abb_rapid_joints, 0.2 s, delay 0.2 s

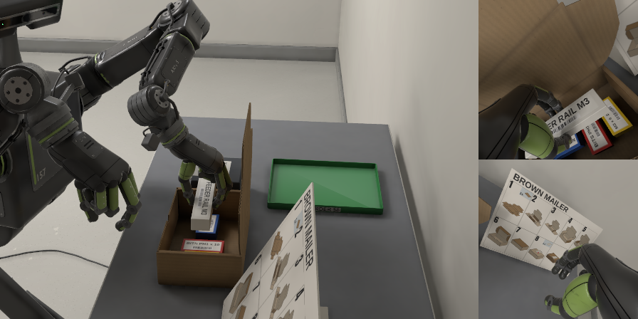R joints 116 67 -68 96 -93 103 -153, 439 -380 1145, 0 0 -100, 100 0 0, 34, tips 15 23 125, 24 71 125, 6 71 125, -10 40 66, -22 39 59. L joints 125 11 -107 106 86 -83 107, 447 -11 969, -1 1 -100, -97 -26 1, 30, tips 16 -25 124, 24 -70 125, 6 -70 125, -10 -43 56, -22 -41 51. Torso joints 306. Base. Camera 913 -1204 1723, -28 84 -46, 95 32 1
T_ROB_R: MoveAbsJ [116.4,67.4,-67.7,95.8,-92.9,102.8,-152.7], vmax, fine, tool0;
T_ROB_R: g_MoveTo 33.5;
T_ROB_R: Set_thumb [15.0,22.6,124.6];
T_ROB_R: Set_index [23.6,71.2,125.1];
T_ROB_R: Set_middle [5.9,71.0,124.9];
T_ROB_R: Set_ring [-10.1,39.9,66.5];
T_ROB_R: Set_little [-21.6,39.0,59.4];
T_ROB_L: MoveAbsJ [124.7,10.6,-106.8,105.6,85.6,-83.2,107.3], vmax, fine, tool0;
T_ROB_L: g_MoveTo 30.2;
T_ROB_L: Set_thumb [15.8,-24.8,123.9];
T_ROB_L: Set_index [23.8,-70.1,125.4];
T_ROB_L: Set_middle [5.9,-70.0,125.0];
T_ROB_L: Set_ring [-10.0,-43.1,55.8];
T_ROB_L: Set_little [-21.7,-41.4,50.8];
Set_torso [306.5];
Set_base [0.0,0.0,0.0];

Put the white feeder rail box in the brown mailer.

T_ROB_R: MoveAbsJ [116.4,67.3,-67.7,95.6,-92.9,102.9,-152.7], vmax, fine, tool0;
T_ROB_R: g_MoveTo 33.8;
T_ROB_R: Set_thumb [15.1,22.5,124.7];
T_ROB_R: Set_index [23.6,71.4,125.0];
T_ROB_R: Set_middle [5.9,70.5,124.9];
T_ROB_R: Set_ring [-10.2,40.0,66.8];
T_ROB_R: Set_little [-21.3,39.2,59.8];
T_ROB_L: MoveAbsJ [123.0,10.8,-107.8,106.7,82.7,-81.1,108.9], vmax, fine, tool0;
T_ROB_L: g_MoveTo 15.6;
T_ROB_L: Set_thumb [17.4,-50.6,115.1];
T_ROB_L: Set_index [22.4,-56.6,122.0];
T_ROB_L: Set_middle [5.4,-56.8,120.5];
T_ROB_L: Set_ring [-10.2,-43.4,55.6];
T_ROB_L: Set_little [-21.3,-41.4,50.8];
Set_base [-0.2,0.0,0.0];
